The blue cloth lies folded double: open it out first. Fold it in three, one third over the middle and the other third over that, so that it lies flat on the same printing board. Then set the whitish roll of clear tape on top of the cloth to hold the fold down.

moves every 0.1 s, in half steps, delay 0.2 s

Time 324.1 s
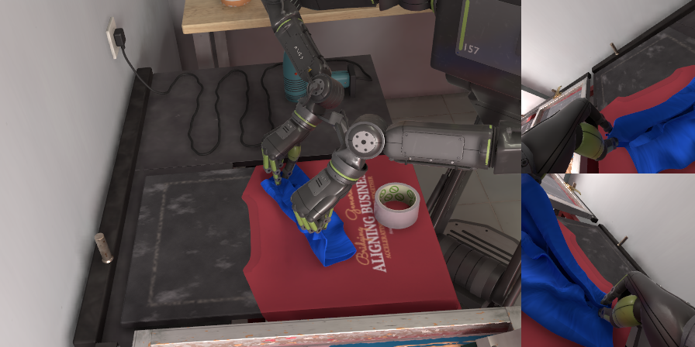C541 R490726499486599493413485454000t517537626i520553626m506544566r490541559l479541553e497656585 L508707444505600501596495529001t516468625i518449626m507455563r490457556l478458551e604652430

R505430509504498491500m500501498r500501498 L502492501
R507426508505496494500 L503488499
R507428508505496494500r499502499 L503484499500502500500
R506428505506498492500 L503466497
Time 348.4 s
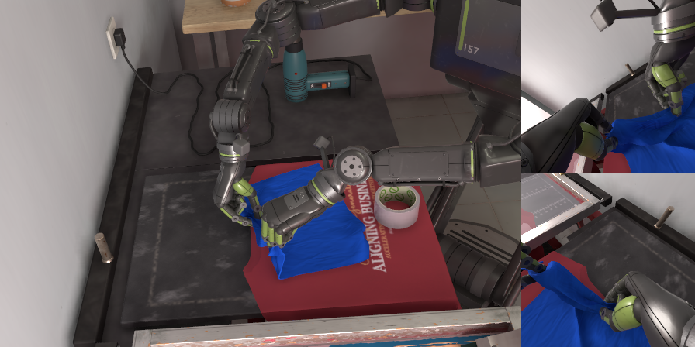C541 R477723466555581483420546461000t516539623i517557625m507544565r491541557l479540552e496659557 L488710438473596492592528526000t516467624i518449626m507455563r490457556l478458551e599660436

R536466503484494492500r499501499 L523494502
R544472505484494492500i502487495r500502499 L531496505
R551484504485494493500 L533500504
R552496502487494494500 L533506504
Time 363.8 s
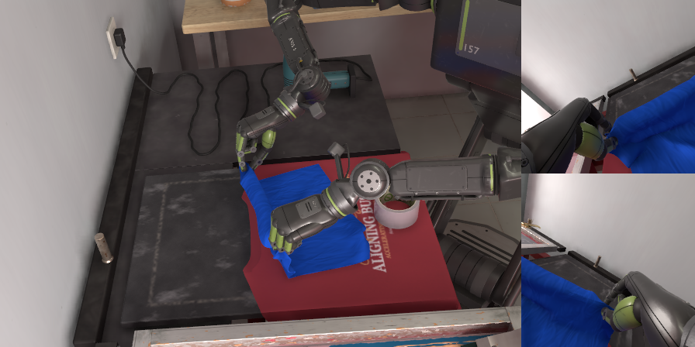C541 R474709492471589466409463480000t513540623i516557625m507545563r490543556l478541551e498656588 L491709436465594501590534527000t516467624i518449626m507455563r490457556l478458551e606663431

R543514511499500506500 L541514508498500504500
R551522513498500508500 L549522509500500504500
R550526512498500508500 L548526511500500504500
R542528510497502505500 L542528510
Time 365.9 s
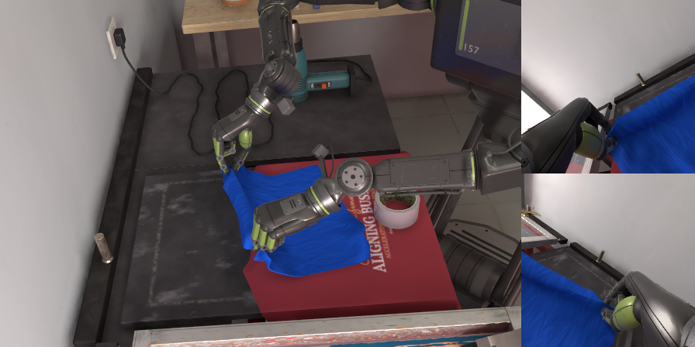C541 R462709489488596474405482475000t513539623i516556625m507545563r490543556l478541551e496653583 L479708433458590490586544527000t516467624i518448626m507455563r490457556l478458551e596665441

R486504496501500498500 L490504498
L501500498
hold
hold
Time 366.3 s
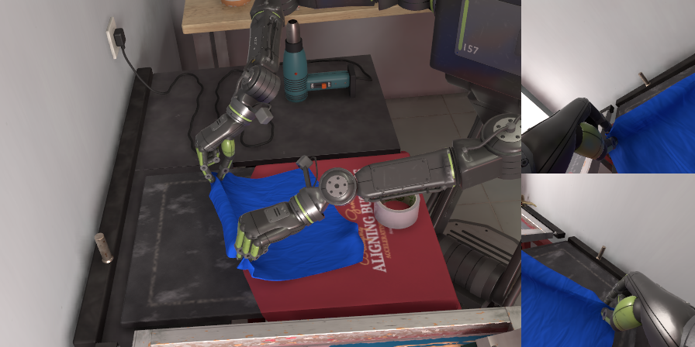C541 R457712488492597476404486475000t513539623i516556625m507545563r490543556l478541551e496653581 L474711432455588486584547526000t516466624i518448626m507455563r490457556l478458551e592666446

hold
hold
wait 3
R502500501 L506500501
R502512501500496500500 L506514501504500502500
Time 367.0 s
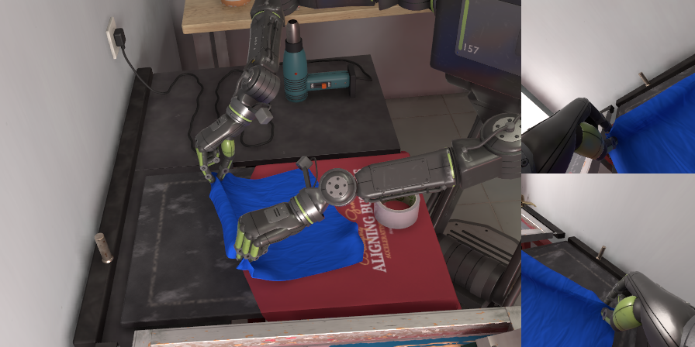C541 R457712488492597476404486475000t513539623i516556625m507545563r490543556l478541551e496653581 L474711432455588486584547526000t516466624i518448626m507455563r490457556l478458551e592666447

R502526501498494499500 L506530501505500503500
R505534503497496503500 L510536502504500502500
R512528503496498509500 L514530502502500501500
R522502506495500515500 L522504506503500499500
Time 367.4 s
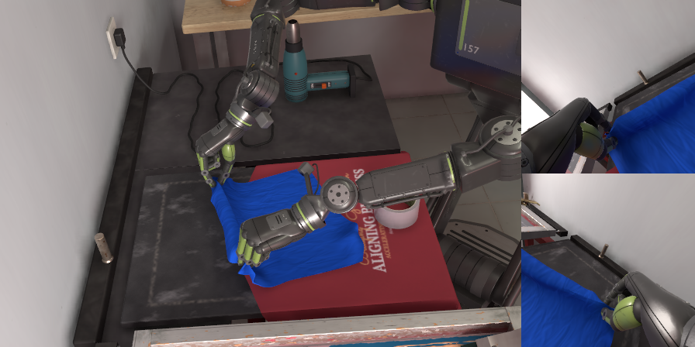C541 R457716488493597475405486472000t513539623i516556625m507545563r490543556l478541551e496654581 L474716432454588488584547527000t516466624i518448626m507455563r490457556l478458551e592668448

R530478507493502519500 L528476506
R538474509493502521500 L536470508502500496500
R544484509493502519500e502502510 L540480509501500494500
R544492509493502519500 L542490510501500494500
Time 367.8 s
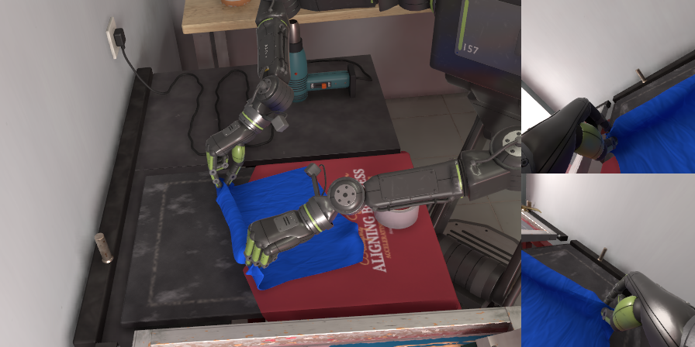C541 R462715489479593471408471474000t513539623i516556625m507545563r490543556l478541551e497657585 L480715433456589490585545528000t516466624i518448626m507455563r490457556l478458551e598670441

R544498509493502519500 L542498510503500495500
R543506511494502517500 L542504510503500495500
R543512511495502515500 L542512510503500495500
R542518510496502514500 L538518509503500495500
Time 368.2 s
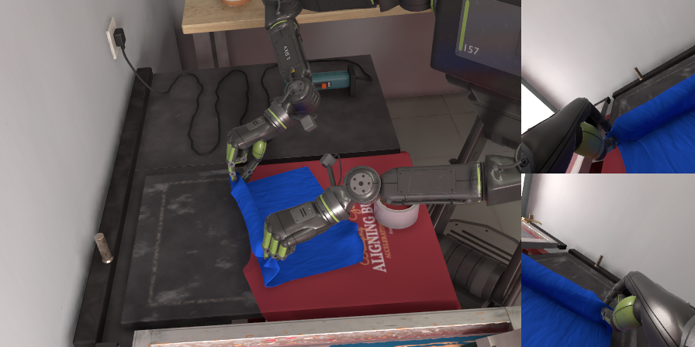C541 R471715491466588466413457477000t513540623i516556625m507545563r490543556l478541551e498660586 L489715435460591490586541529000t516467624i518448626m507455563r490457556l478458551e605670434

R536524508497500512500 L533522509
R530526507497500512500 L527524508501500498500
R525524507498502510500 L523524506502502496500
R516514503 L514512504
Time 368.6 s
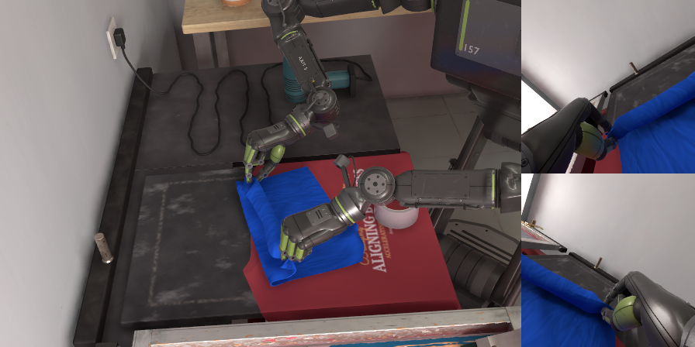C541 R477719493458584464416449479000t513540623i516556625m507545563r490543556l478541551e499664585 L495719437462592491587539529000t516467624i518448626m507455563r490457556l478458551e609672431

R504502500499500502500 L506502501
hold
R502498501
hold
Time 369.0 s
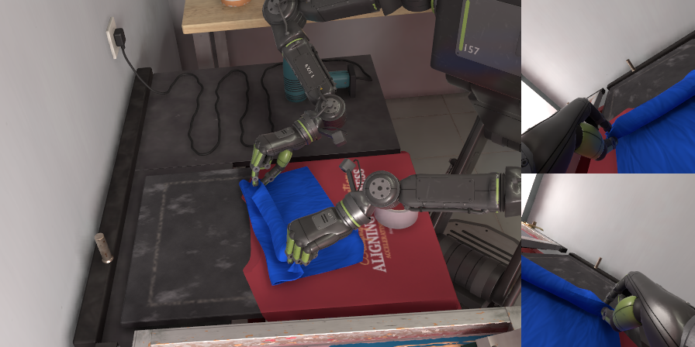C541 R479722493455582464418446480000t513540623i516556625m507545563r490543556l478541551e499667583 L497722438463593492588537529000t516467624i518448626m507455563r490457556l478458551e611674431

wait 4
R512498503502502496500 L508502502
R522502506503502495500 L514504502501500498500
R526504505502502492500 L518506504
R526506505502502490500e499498493 L518506504499500497500
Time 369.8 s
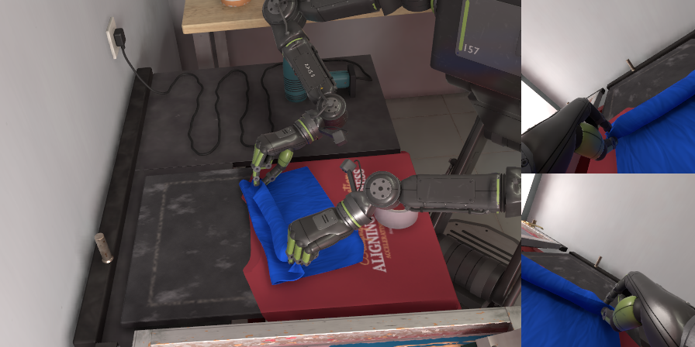C541 R482723494457583465417448480000t513540623i516556625m507545563r490543556l478541551e499667583 L498723438464593492588537529000t516467624i518448626m507455563r490457556l478458551e612674430

R522506504504502491500 L516510503500498496500
R518506504503502493500 L512508503
R512504503 L507504503501500498500
hold
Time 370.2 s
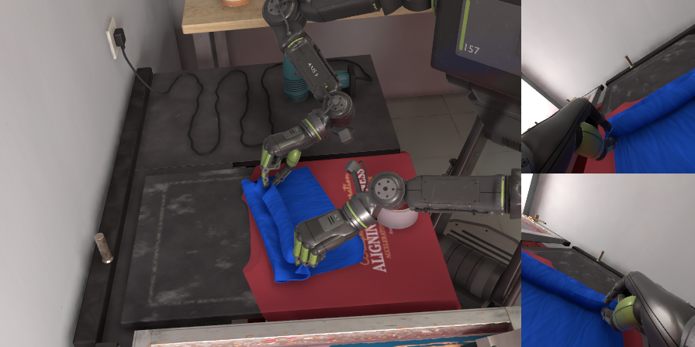C541 R486724495462586467413454480000t513540623i516556625m507545563r490543556l478541551e499667582 L501725438466594492589535530000t516467624i518448626m507455563r490457556l478458551e613675430

L504498500
hold
L503498499
hold
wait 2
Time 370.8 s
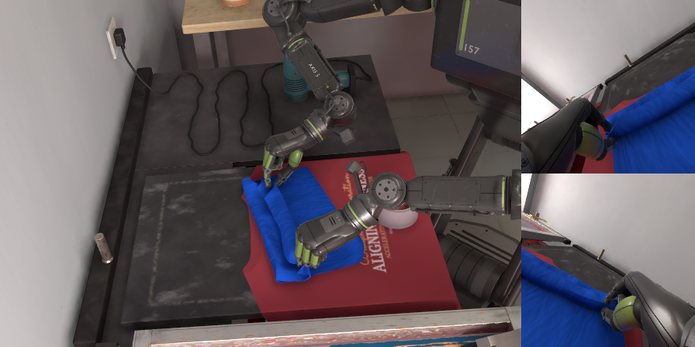C541 R487725495462587467413455481000t513540623i516556625m507545563r490543556l478541551e499667582 L502725438467594492589534530000t516467624i518448626m507455563r490457556l478458551e613675430

R490484498502498496500 L493484497
R478472494503496493500 L483472494501502503500
R471466491504496491500 L477466494
R469468490504496491500 L475468493498500504500
R465474490502496490500 L472474494498500504500
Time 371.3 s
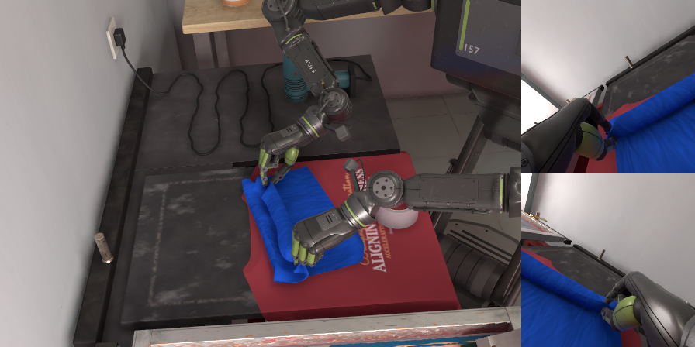C541 R483722494466589468412458478000t513540623i516556625m507545562r490543556l478541551e498663584 L499722438466594493589535529000t516467624i518448626m507455563r490457556l478458551e611672430

R460482491502498490500 L470482493500500504500
R460484491503500493500 L468486492500500504500
R461486489503500493500 L469490490497500505500
R459494488502500492500 L469496490497500505500
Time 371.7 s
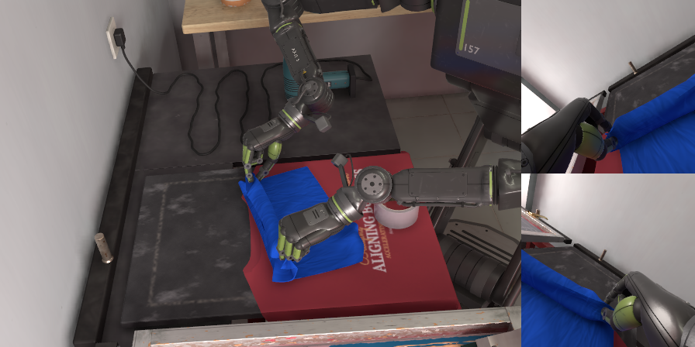C541 R475717492473592470409466475000t513539623i516556625m507545562r490543556l478541551e498659586 L492717436463593493588537529000t516467624i518448626m507455563r490457556l478458551e605669433

R458500490502500492500e495488487 L468502492497500505500
R460508491503498493500 L468506492497500505500
R465508490503498495500 L470510493497500505500
R482508496503500495500 L484510497499500502500
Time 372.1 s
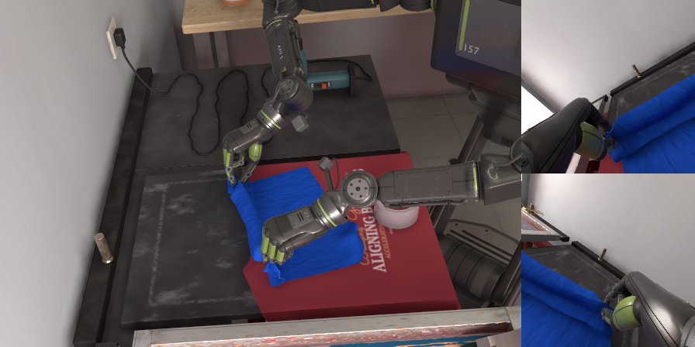C541 R467717490479594472408471475000t513539623i516556625m507545563r490543556l478541551e497658585 L485717434461591491587540528000t516467624i518448626m507455563r490457556l478458551e601669437

R502506501 L504506502502500496500
R523504506501500498500 L522502504503500493500
R540504509 L536504508503500488500
R540506509 L539506507504500486500
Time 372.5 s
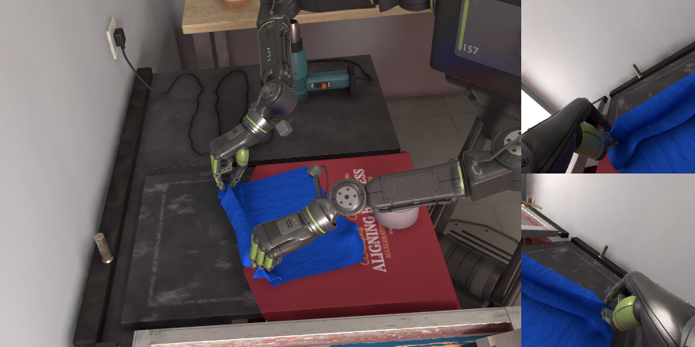C541 R462719489483595473407476473000t513539623i516556625m507545562r490543556l478541551e497657583 L480719433460591491587541528000t516467624i518448626m507455563r490457556l478458551e596669442

R532510508 L532508508503500488500
R519508507 L518504504
L508500502501500498500
hold
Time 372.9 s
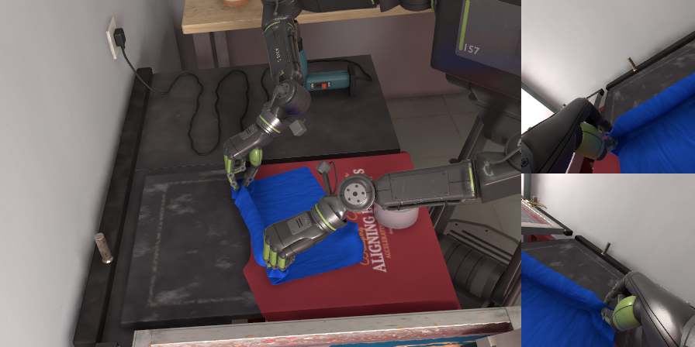C541 R470722491483595473407476473000t513539623i516556625m507545562r490543556l478541551e498659585 L488722435469595494590532529000t516467624i518449626m507455563r490457556l478458551e600668437

R503496499
hold
hold
hold
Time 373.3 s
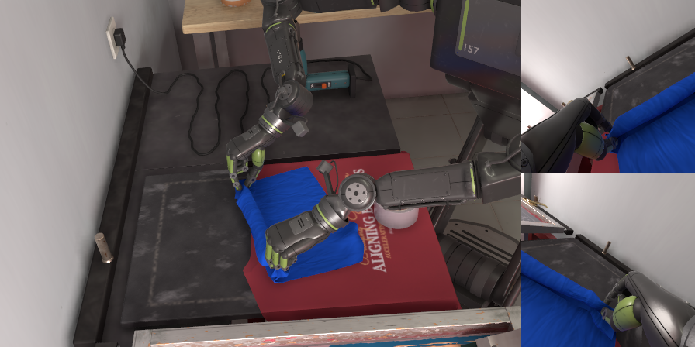C541 R470722491484595473407476473000t513539623i516556625m507545562r490543556l478541551e498659585 L488722435469595494590531529000t516467624i518449626m507455563r490457556l478458551e600668437

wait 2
R503496499
hold
R504496500499500502500
R518492504497500507500 L514494504
R532490508495502515500 L523492508499500502500
R537492510494502517500 L529494509498500504500
R538498509494500517500 L530500507500500504500
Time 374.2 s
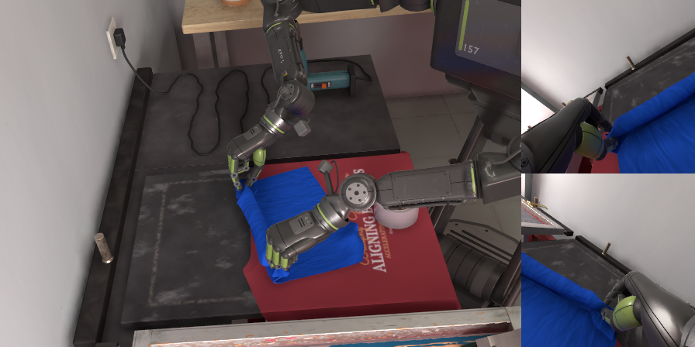C541 R472721491480594472408472474000t513539623i516556625m507545562r490543556l478541551e498660585 L490721435469595494590531529000t516467624i518449626m507455563r490457556l478458551e603668435

R536504508495502515500 L528504506
R531506505496502514500 L523504506499500502500
R518502504497500507500
hold
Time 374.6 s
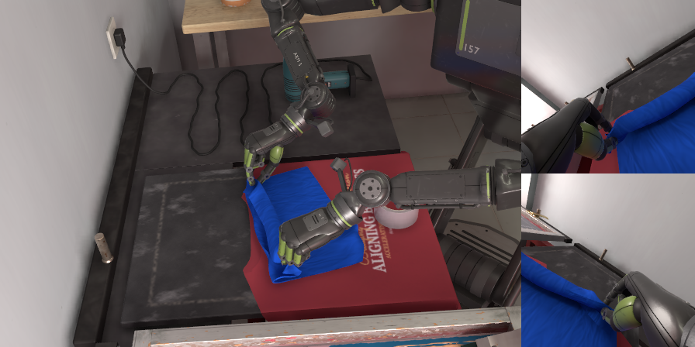C541 R479721493468589468411460477000t513539623i516556625m507545562r490543556l478541551e499664585 L495722437467594493589534529000t516467624i518449626m507455563r490457556l478458551e608671431

hold
hold
hold
L504498500
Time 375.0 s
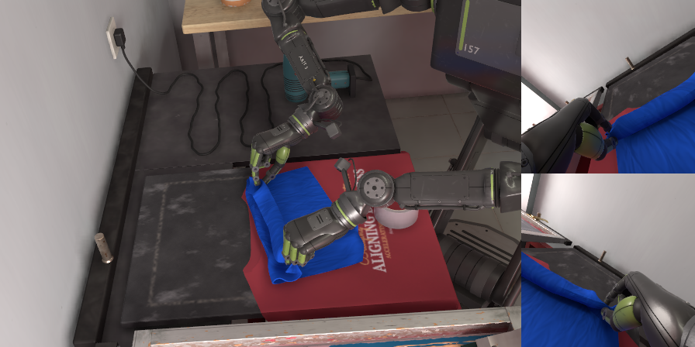C541 R480721493466588467412458477000t513540623i516556625m507545562r490543556l478541551e499664585 L496722437467594493589534529000t516467624i518449626m507455563r490457556l478458551e608671431

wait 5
Lt501486496i502516494
Lt500494498i499504498m500501504r500501502l501501503
L504496500501502498500t499507500i497487500m500502507r500501505
L506494501502502496500t498513500i496476500m500501506r500503509l500501506
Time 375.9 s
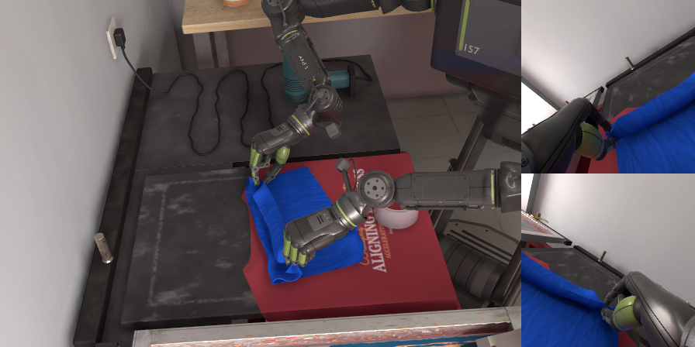C541 R480721493466588467412458477000t513540623i516556625m507545562r490543556l478541551e499664585 L496722437467594493589534529000t517467624i520449626m507455563r490457556l478458551e609671431

L510490498503500495500t500515500i497477499m500501508l500501504
L516486499502500492500t500509500i498486499m500500502
L521478498501500494500i499497499m500500504r500500502l500500502
L522468499503500495500i500501500l500500502
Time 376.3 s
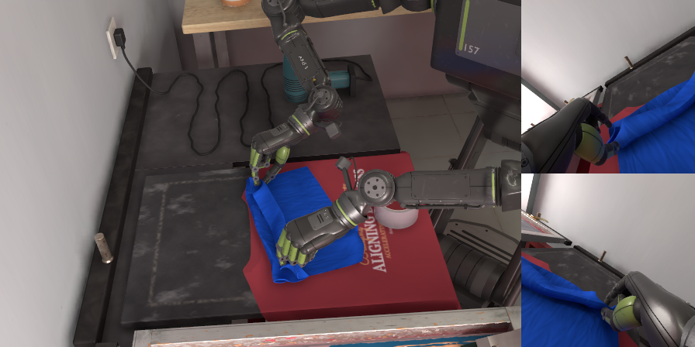C541 R480721493466588467412458477000t513540623i516556625m507545562r490543556l478541551e499664585 L497721437469595494590531529020t515478624i516429626m507457570r490460564l478460556e609669430

L527460499503500493500r500500501
L529454500503500493500
R502498501 L529458500503500495500
L524464500503500495500l501501501
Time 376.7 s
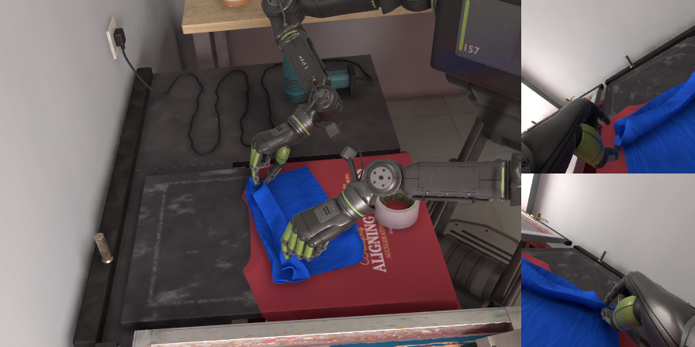C541 R480721493466588467412458477000t513540623i516556625m507545562r490543556l478541551e499664585 L503714437475597496592525529025t515481624i515426625m507457574r490460566l478460558e612662426

L515478500
hold
hold
hold
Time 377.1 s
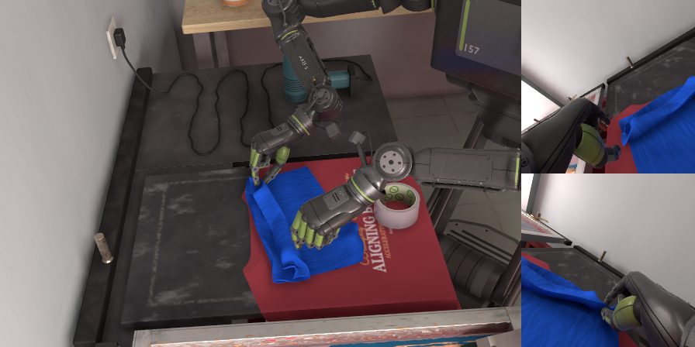C541 R480721493466588467412458477000t513540623i516556625m507545562r490543556l478541551e499664585 L507708437478597497593522530025t515481624i515426625m507457574r490460566l479461559e614658424

hold
L495500497502486501500t500493500i500507500
L486504496505470503500t500488500i500512500
L483508499507466503500t500489500i501512500
L486510498507466503500t500498500i500502500
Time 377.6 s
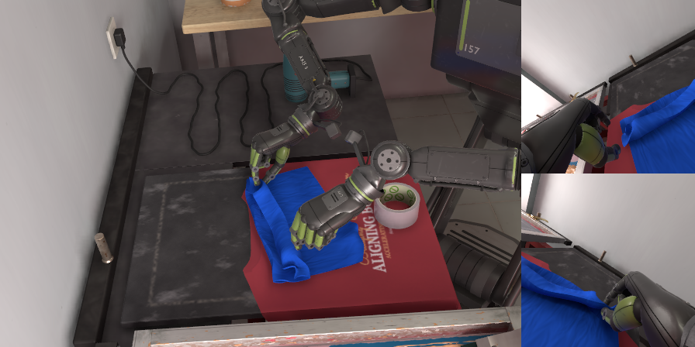C541 R480721493466588468412458477000t513540623i516556625m507545562r490543556l478541551e499664585 L505709436478597497589522540016t515476624i515431625m507457574r490460566l479461559e612660426

L486510496506466505500t500494498i501507498m500500499r500500498l500500499
L486510496506466505500t500501500i500502500m499500500r500499500l500500501
L487512499507466503500t500495499i500507499m500500499r500500499l500500499
L487512499507466503500t501492498i501509497m500500497r500500497l500500498
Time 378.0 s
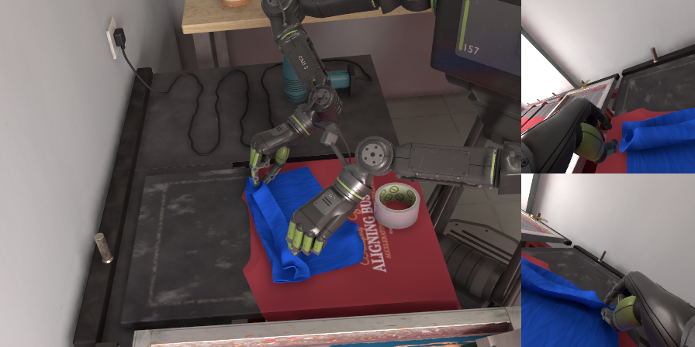C541 R480721493466588468412458477000t513540623i516556625m507545562r490543556l478541551e499664585 L501711436476597497577521560006t515469623i516439625m507457574r490460565l479461559e607663429

L488512497506466505500t500499501i500499501m500500501r500500501l501500500
L488514497506466505500t500500501i500500501m500500501r500500501l500500501e464502534
L488514497507466503500t499504502i499493502m500500502r500500502e463496538
L488514497507466503500e461496542
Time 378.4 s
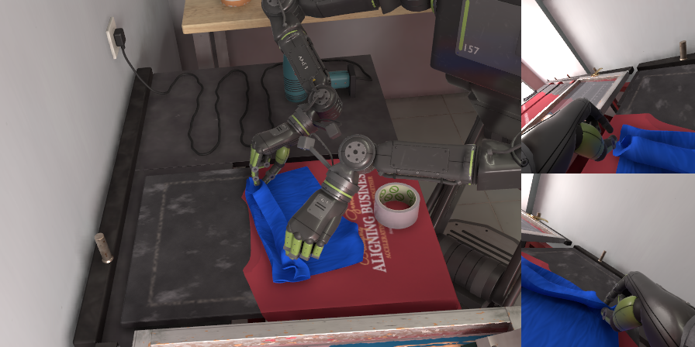C541 R480721493466588468412458477000t513540623i516556625m507545562r490543556l478541551e499664585 L498715435474596496555518581002t515466624i516442625m506457573r490460565l479461559e599665438

L490516498507466503500t500501500e462496544
L492514498505470503500e467498544
L496506500504482502500
hold
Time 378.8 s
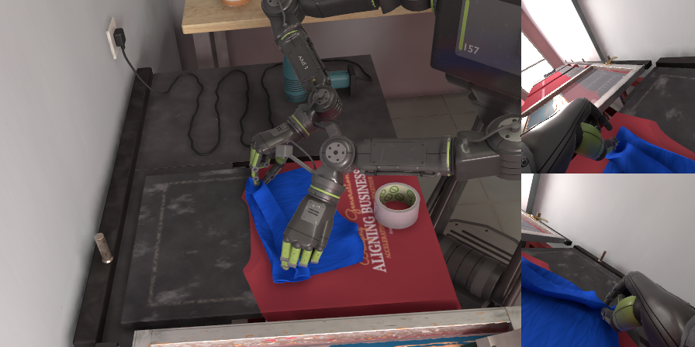C541 R480721493466588467412458477000t513540623i516556625m507545562r490543556l478541551e499664585 L494719434473596495533514593005t515468624i516439625m506457574r490460566l478461559e591665446

L504498500499498502500
L504498500
hold
hold
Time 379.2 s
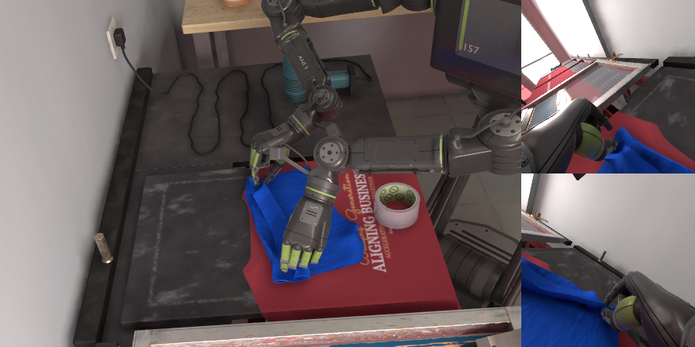C541 R480721493466588468412458477000t513540623i516556625m507545562r490543556l478541551e499664585 L494720434473596494529514595005t515468624i516439625m506457574r490460566l478461559e591665448

L505506504503502497500
L506516507508502497500
L505522504510502498500
L504524502508502497500
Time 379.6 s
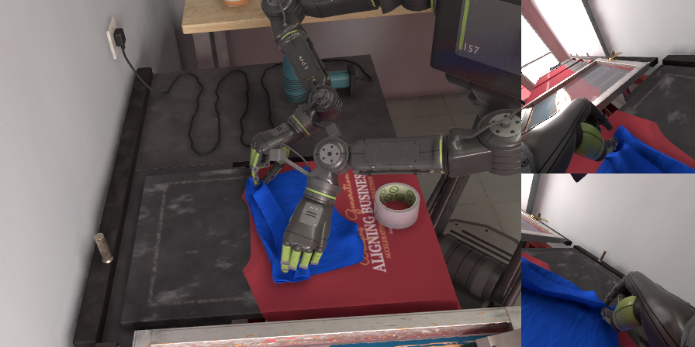C541 R480721493466588467412458477000t513540623i516556625m507545562r490543556l478541551e499664585 L495722435474597497530511595005t515468624i516439625m506457574r490460566l478461559e591666448

L504520500
L504516502502500501500t500495500i500504500
L504508502
L505500503i500505500
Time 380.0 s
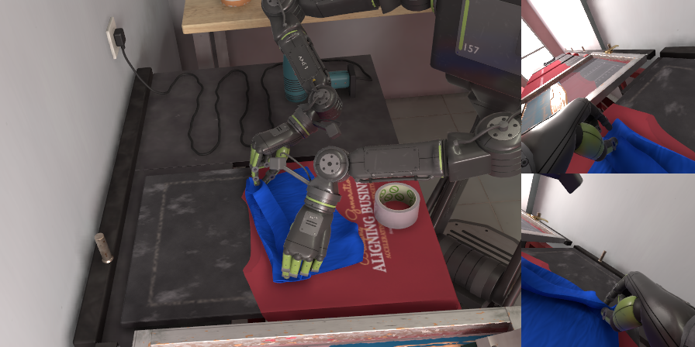C541 R480721493466588467412458477000t513540623i516556625m507545562r490543556l478541551e499664585 L495726435476597501531507595005t515468624i516439625m506457574r490460566l478461559e591667449

L505498503t500495500i501505500
L504498502i501505500
L503500503t500496500i501505500
L505498504t500495500i501505500
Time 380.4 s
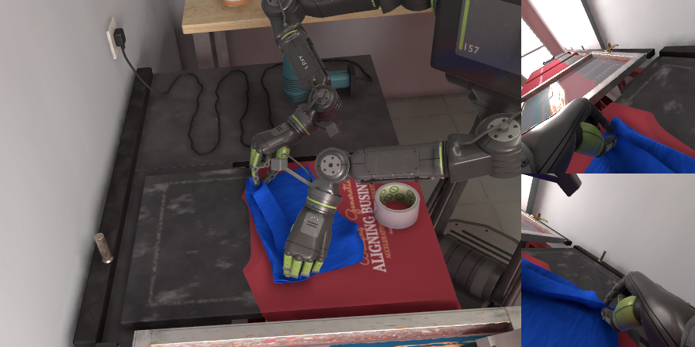C541 R480721493466588467412458477000t513540623i516556625m507545562r490543556l478541551e499664585 L495727436475597501531507595000t515462625i516445626m506457574r490460566l478461559e591668449

Lt500495500i501505499
Lt500494500i501506498
Lt500493499
Lt500494498
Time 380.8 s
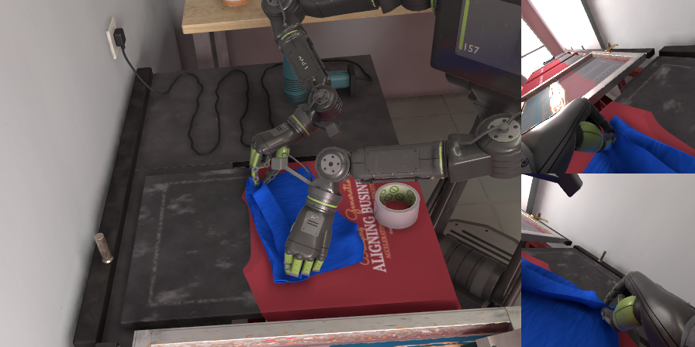C541 R480721493466588467412458477000t513540623i516556625m507545562r490543556l478541551e499664585 L495727437475597501531507595000t515460626i517449625m506457574r490460566l478461559e591668449

Lt500489497i501509497m500500499r500500499l501500499
L502486501t500493497i500505498
L502468501t500506500i499491501r499500500l501500500
L503462503500506500500t500519499i498478501m500500501r500500501l500500501
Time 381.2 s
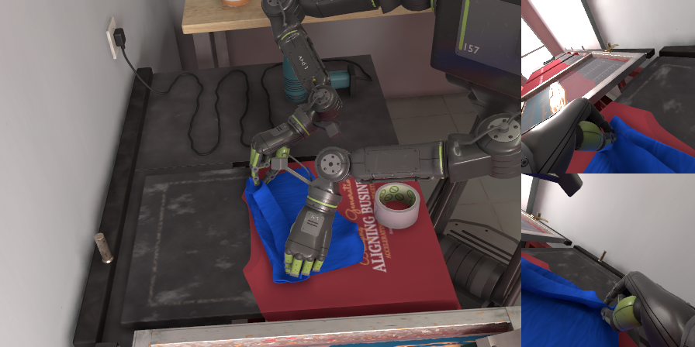C541 R480721493466588467412458477000t513540623i516556625m507545562r490543556l478541551e499664585 L495726437475597501531507595000t515460626i517450625m506457573r490460565l479461559e591668449

L501468507499516497500t500523499i498474500
L500478509500524496500t500518499i499479499
L501486507500530496500i499490499
L499492506500534496500
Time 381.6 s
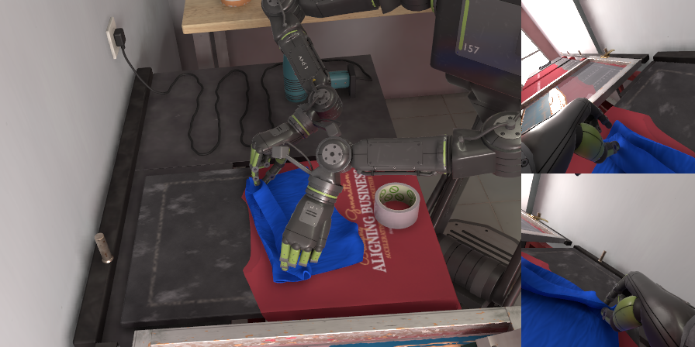C541 R480721493466588467412458477000t513540623i516556625m507545562r490543556l478541551e499664585 L495720438477597503541507591024t515481625i515427626m507457574r490460566l479461560e592664445

L498494508500534496500
L498494508500534496500
L500494509500534496500
L499494511500534496500
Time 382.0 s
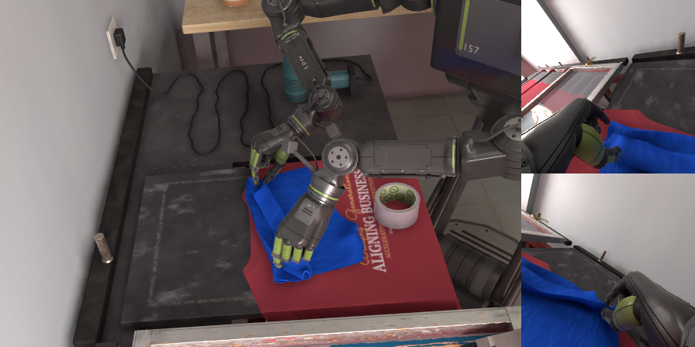C541 R480721493466588467412458477000t513540623i516556625m507545562r490543556l478541551e499664585 L494719440482598508563505577028t515484625i515424626m506457574r490460566l479461560e595663441

L499494511500534496500
L498494508500532496500
L498494508500532496500
L499494511500534496500
